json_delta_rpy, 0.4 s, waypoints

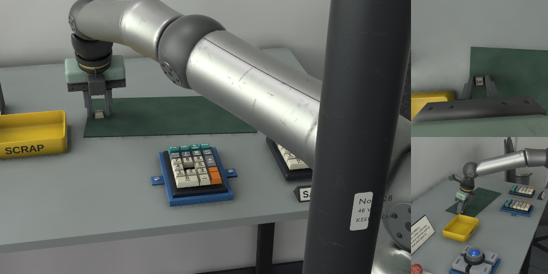R 756 327 18, 25 0 -97, 2 -100 0, 26. Camera -424 318 647, 84 -15 -51, -18 -98 0

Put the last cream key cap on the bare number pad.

{"arm": {"position": {"x": -0.1, "y": 0.0, "z": 0.2}, "grip": 0.12}}
